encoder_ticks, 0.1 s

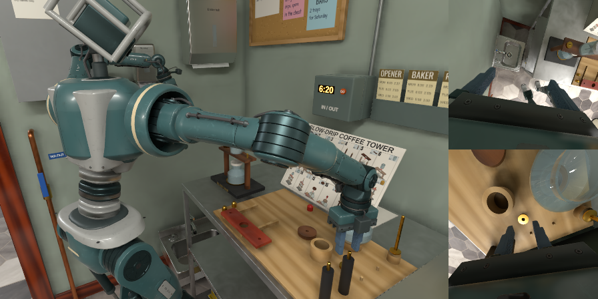R joints 64 99 -93 84 -82 61 -67, 274 -631 76, 1 1 -100, 77 -64 0, 39. L joints 136 46 -130 97 -60 66 -164, 511 226 348, 24 -19 -95, -40 -91 8, 110. Torso joints 440. Base. Camera -385 -722 566, 76 56 -33, 59 -81 -2
2773,3171,985,3007,1117,2743,1283,39,3596,2566,569,3154,1364,2795,182,110,440,0,0,2048

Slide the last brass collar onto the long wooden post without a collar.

2761,3158,970,2989,1125,2716,1277,39,3597,2566,568,3155,1363,2795,183,110,440,0,0,2048
